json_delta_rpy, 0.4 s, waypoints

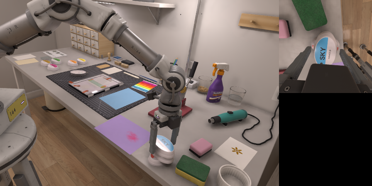R 626 -40 61, 0 0 -100, -87 -50 0, 80. Camera 499 -523 504, 6 89 -46, 100 -3 7

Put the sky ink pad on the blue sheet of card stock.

{"arm": {"rotation": {"roll": 0.0, "pitch": 0.0, "yaw": -0.5}, "grip": 0.67}}
